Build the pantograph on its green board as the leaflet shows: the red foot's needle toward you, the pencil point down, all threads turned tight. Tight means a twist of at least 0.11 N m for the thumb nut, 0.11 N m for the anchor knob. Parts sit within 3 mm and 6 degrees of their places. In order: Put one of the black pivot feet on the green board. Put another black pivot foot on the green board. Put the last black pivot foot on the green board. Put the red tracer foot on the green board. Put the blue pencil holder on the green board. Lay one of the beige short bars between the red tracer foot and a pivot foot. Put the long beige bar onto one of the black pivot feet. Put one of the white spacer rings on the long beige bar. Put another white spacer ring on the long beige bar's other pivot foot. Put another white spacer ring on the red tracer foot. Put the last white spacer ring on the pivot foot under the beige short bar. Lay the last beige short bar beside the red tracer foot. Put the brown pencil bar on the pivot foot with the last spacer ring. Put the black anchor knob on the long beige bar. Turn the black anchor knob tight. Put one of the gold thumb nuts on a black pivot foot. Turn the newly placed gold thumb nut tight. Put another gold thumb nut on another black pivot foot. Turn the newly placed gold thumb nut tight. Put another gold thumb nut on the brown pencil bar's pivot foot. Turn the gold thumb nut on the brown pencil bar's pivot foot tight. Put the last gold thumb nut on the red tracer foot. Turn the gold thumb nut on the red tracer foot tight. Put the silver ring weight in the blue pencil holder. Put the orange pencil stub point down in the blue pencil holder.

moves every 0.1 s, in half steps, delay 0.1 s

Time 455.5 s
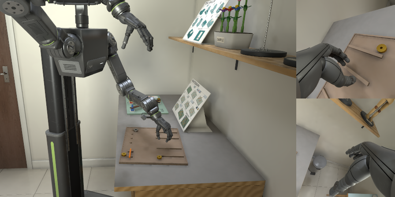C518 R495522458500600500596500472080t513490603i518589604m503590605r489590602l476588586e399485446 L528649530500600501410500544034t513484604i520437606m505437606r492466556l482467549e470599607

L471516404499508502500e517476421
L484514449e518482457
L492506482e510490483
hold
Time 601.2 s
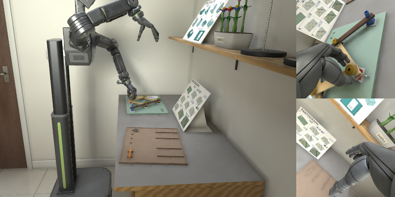C518 R503522575500600500599500512080t513490603i518589604m503590605r489590602l476588586e428506524 L472651720500600499412501548031t512483604i520439606m505439605r491466556l482467550e424548767

L494498499500370500500e513552475
L497500498501378498500
L499500497501394498500
L498502496503430499500
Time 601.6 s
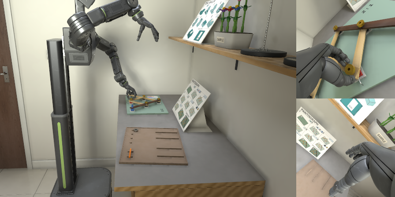C518 R503522575500600500599500512080t513490603i518589604m503590605r489590602l476588586e428506524 L472651720500600499404500471031t512483604i520439606m505439605r491467556l482467551e423557764

hold
L497500498500490500500
L498498499500498500500
L497498501
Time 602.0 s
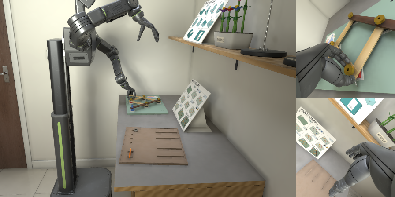C518 R503522575500600500599500512080t513490603i518589604m503590605r489590602l476588586e428506524 L472652720500600500418500443031t512483604i520439606m505439605r491467556l482467551e426561760

hold
Lt500497500i500504500m500503500
Lt500495500i500506500m500505500
Lt500495500i500506500m500505500
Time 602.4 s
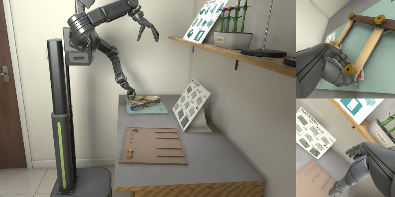C518 R503522575500600500599500512080t513490603i518589604m503590605r489590602l476588586e428506524 L472652720500600500418500443028t512481604i520441606m505440605r491467556l482467551e426561760

Lt500496500i500507500m500505500
L497498501500502500500t500496500i500507500m500505500
Lt500501500i500502499m500505500
L498500499t500497499i499503499m500501499
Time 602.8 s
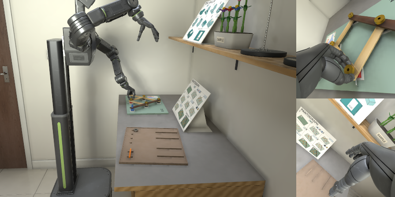C518 R503522575500600500599500512080t513490603i518589604m503590605r489590602l476588586e428506524 L472652720500600500418500443019t512478605i521447606m505446606r491467556l482467551e426561760

Lt501490497i499505498m500502498r500500498l501499498
L498500499500506500500t501487496m500503498l501500498
L497500501500530500500t501489497i499506498r500500497l501500498e497484510
L497500501500558500500m500505499l501500498
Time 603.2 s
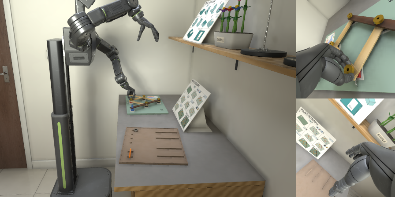C518 R503522575500600500599500512080t513490603i518589604m503590605r489590602l476588586e428506524 L472652720500600500416500445018t513477604i521447606m505446605r491467554l482467549e426561760

L497500501500586500500r500500498l501500498
L496500502498602499500t500490498i499507498m500505498r500500498l500500498e478456529
L496500502498612499500t500488497m500506498r500500498l500500498
L496500502500614500500t500486497i499508498r500500498l500500498
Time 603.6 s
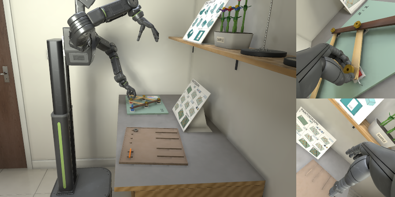C518 R503522575500600500599500512080t513490603i518589604m503590605r489590602l476588586e428506524 L472652720500600500400500494017t513477604i520448605m505446605r492467552l482467546e423556764

L496500502500616500500t500486496m500506498r500500498
L496500502500616500500r500499498l500499498
L497500501499616502500m499507497r500499498
L499500502499616502500
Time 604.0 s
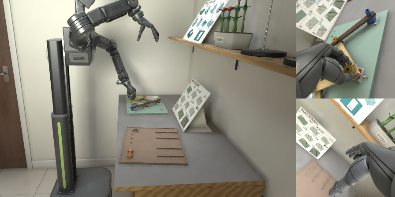C518 R503522575500600500599500512080t513490603i518589604m503590605r489590602l476588586e428506524 L472652720500600500421500561017t513476604i521448606m506446605r492466549l482466544e422549767

L499500502499616502500e541502478
L499500502500614500500
L499500502502614501500r500499499l500499499
L499500502502614501500
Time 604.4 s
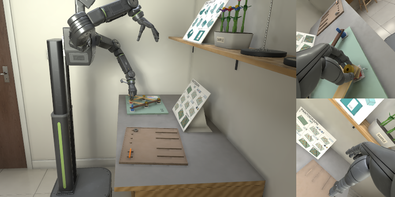C518 R503522575500600500599500512080t513490603i518589604m503590605r489590602l476588586e428506524 L472652720500600500480500598016t513476604i521448606m505446605r492466548l482466544e429549764

L500500500500616500500
L501500498500616500500e559522444
L500500500500614500500
L500500500502614501500
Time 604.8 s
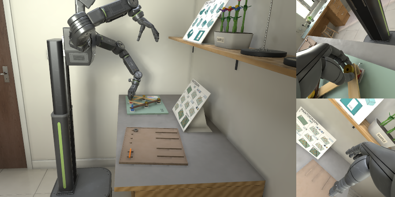C518 R503522575500600500599500512080t513490603i518589604m503590605r489590602l476588586e428506524 L472652720500600500549500587016t513476604i521448606m505446605r492465547l482465543e440551756

L500500500502614501500r500499499
L501500498502616501500
L501500498502616501500
L499500497501614498500
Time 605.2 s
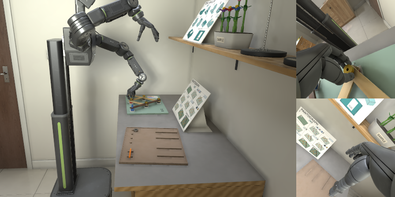C518 R503522575500600500599500512080t513490603i518589604m503590605r489590602l476588586e428506524 L472652720500600500597500526016t513476604i521448606m505446605r492464547l482465543e451553743

L499500497501608498500e539486451
L499500497500594500500
L499500497500564500500
hold
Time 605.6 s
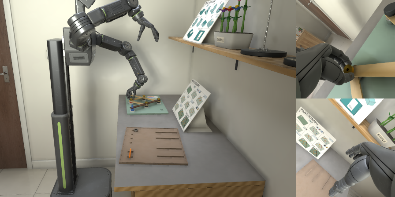C518 R503522575500600500599500512080t513490603i518589604m503590605r489590602l476588586e428506524 L472652720500600500596500472016t513476604i521448606m505446605r492464547l482465543e456551737

L498500499
hold
hold
Lt499486496i498508497
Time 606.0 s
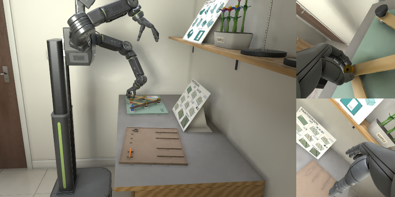C518 R503522575500600500599500512080t513490603i518589604m503590605r489590602l476588586e428506524 L472652720500600500593500464016t513476604i521448606m505446605r492464547l482465543e457550736

Lt499490497i498506498m500505498
Lt500497499i499502499m500502499
L498500499500494500500t500501500i500499500m500499500
L499498502500466500500t500501500i501499500m500499500
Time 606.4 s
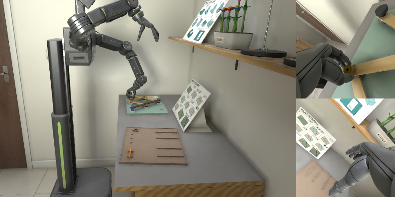C518 R503522575500600500599500512080t513490603i518589604m503590605r489590602l476588586e428506524 L472652720500600500594500465018t513477604i520447605m505446605r492464547l482465543e457550736

L499496502500430500500t500502500i501498500m500498500
L499496502500396500500t500502500i500498500m500498500
L496498502500376500500t500505500i500493500m500494500r500501501l500500501
L498498503500366500500t500504500i499493500r500502503e451508559
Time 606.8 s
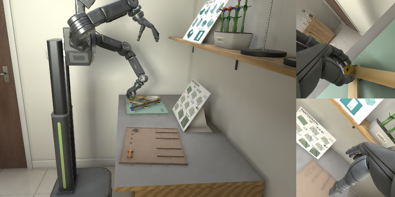C518 R503522575500600500599500512080t513490603i518589604m503590605r489590602l476588586e428506524 L472652720500600501598500519025t513480604i521444606m505442605r492465547l482465543e452552742

L498498503498362499500m501497500r500501505l501502504
L497498501498362499500l500501503
L496498502498360499500r500500502l501501505
L496498502498360499500r500500503
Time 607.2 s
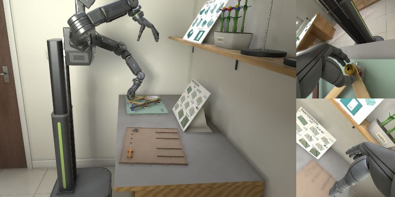C518 R503522575500600500599500512080t513490603i518589604m503590605r489590602l476588586e428506524 L472652720500600501559500581031t513483604i520438606m505439605r492466551l482466546e444553751

L496498502498360499500l500501503e423482563
L497498501498360499500
L495498501498360499500r500500502l500500501
L496498500499360497500
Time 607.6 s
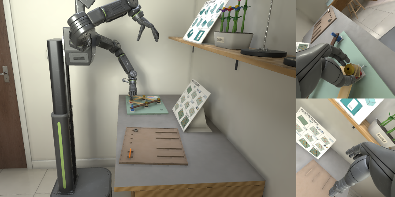C518 R503522575500600500599500512080t513490603i518589604m503590605r489590602l476588586e428506524 L472652720499600500477499597032t513483604i520438606m506439605r492466554l482467550e430550763

L496498500499360497500
L497498498499362497500e471512510
L494498499500362500500
L493500500502362501500
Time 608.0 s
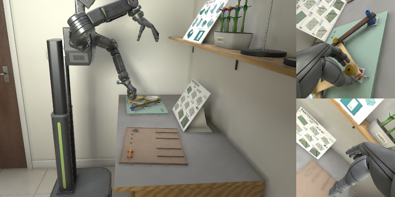C518 R503522575500600500599500512080t513490603i518589604m503590605r489590602l476588586e428506524 L472652720500600500407500536032t513483604i520438606m506439605r492466555l482467550e422550767

L493500500502362501500
L497500498501370498500e522558467
L498500496501386498500
L498500496501424498500
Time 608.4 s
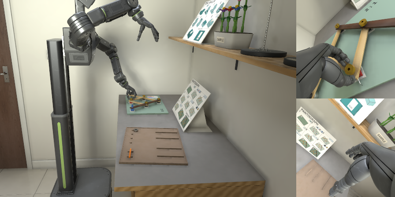C518 R503522575500600500599500512080t513490603i518589604m503590605r489590602l476588586e428506524 L472652720500600500406500466032t513483604i520438606m506439605r492466555l482467550e423557764

hold
hold
hold
L498498499500500500500
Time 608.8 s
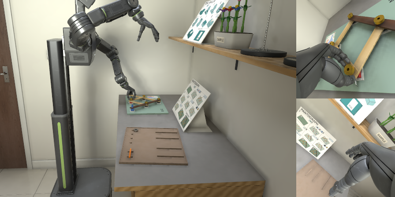C518 R503522575500600500599500512080t513490603i518589604m503590605r489590602l476588586e428506524 L472652720500600500417500444032t513483604i520438606m506439605r492466555l482467550e425561760

hold
hold
Lt500498500i500504500m500503500
Lt500496500i500506500m500505500
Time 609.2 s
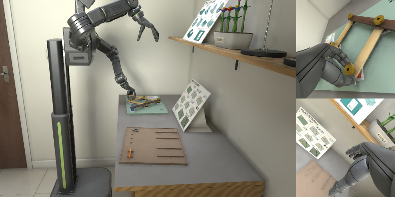C518 R503522575500600500599500512080t513490603i518589604m503590605r489590602l476588586e428506524 L472652720500600500417500444032t513483604i520438606m506439605r492466555l482467550e426561760

L497500501500502500500t500496500i500506500
Lt500496500i500506500m500505500
Lt500497500i500506500m500505500
Lt500497500i500506500m500505500
